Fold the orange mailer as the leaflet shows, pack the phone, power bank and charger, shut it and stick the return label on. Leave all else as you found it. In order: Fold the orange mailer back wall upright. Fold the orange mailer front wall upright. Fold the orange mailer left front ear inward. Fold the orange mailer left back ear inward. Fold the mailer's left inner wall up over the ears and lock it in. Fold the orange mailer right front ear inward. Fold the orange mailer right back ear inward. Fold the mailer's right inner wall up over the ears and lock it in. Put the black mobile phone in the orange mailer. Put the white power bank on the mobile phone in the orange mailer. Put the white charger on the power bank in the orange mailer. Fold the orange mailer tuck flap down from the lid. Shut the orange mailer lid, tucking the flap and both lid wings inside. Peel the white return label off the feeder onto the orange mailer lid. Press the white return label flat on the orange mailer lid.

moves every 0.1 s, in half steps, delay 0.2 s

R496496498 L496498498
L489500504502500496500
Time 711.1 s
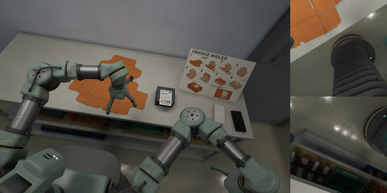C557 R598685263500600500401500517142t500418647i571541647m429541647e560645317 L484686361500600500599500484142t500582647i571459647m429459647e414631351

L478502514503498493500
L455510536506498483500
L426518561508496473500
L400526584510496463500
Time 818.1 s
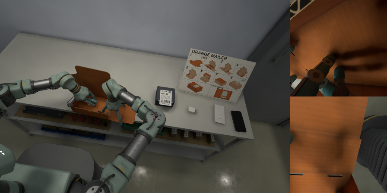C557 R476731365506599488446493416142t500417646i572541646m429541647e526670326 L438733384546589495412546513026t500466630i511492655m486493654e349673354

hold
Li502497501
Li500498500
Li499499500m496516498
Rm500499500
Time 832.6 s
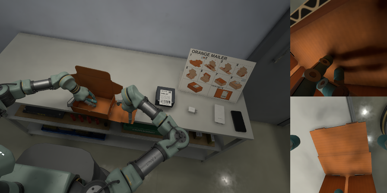C557 R497716366496598522418510443128t500428647i563536647m439536647e548668306 L438733384545589496412546513030t500466630i512488655m484492654e349673354

R502510481515508511500t500502500i497498500m504497500
R503512479515508511500t500506500i497498500m504498500 Lm484509501
R503514479513508510500t500502500i497498500m504498500 Lm486509502
R502520481513508510500t500506500m504498500 Li502501501m487509502
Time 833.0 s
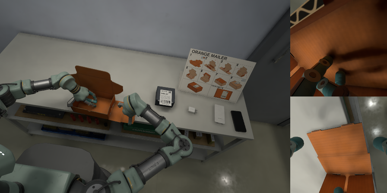C557 R497718363492595531415510448117t500433647i558533647m443532647e552672299 L437733384545589495412545513034t500466630i511487655m478491653e349673354

R501530483513506510500t500502500i497498500m504498500 Lm488508502
R503546484513506510500t500503500i496498500 Li500501500
R502564490510504507500t500502500m502499500 Li501500500m488508502
R504576502t500503500i497498500 Li501499500m489508502
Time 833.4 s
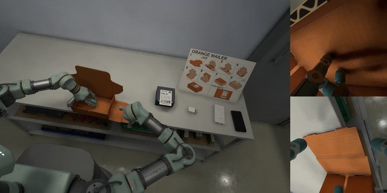C557 R498722360488591539412508453107t500438647i554531647m448530647e555677291 L437733384545589496412545513033t500466630i514487656m480492654e349673354

R504562524t500499500i499500500m501499500 Li500500499
R507538543t500503500i495497500m506496500 Lm489507501
R509514553t500502500i499500500m501500500e485506528 Li499500500
R510502546t500504500i496498500m504498500e487498527 Lm490507501
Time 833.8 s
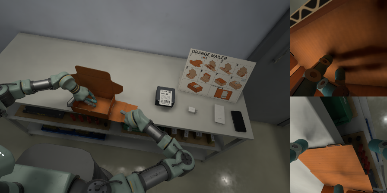C557 R499734361486590542411508454103t500439647i551530647m449529647e556683286 L437733384545589496412545513031t500466630i513488655m482493656e349673354

R506486529t500501500i501501500m498502500
R502470514m498501500 Lm490507500
R499450506t500499500
R496438505 Li501500500m490507500
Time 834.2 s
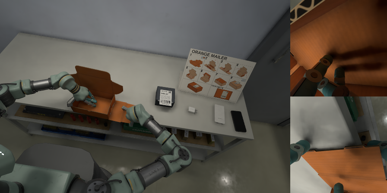C557 R500734368486590542411508454098t500443647i550529647m452528647e554684290 L437733384545589496412545513031t500466630i513487656m483492656e349673354

R486420507 Lm493508500
R475406511 Lm492507500
R458398514i499499500
R445398514 Li501502500m496508499
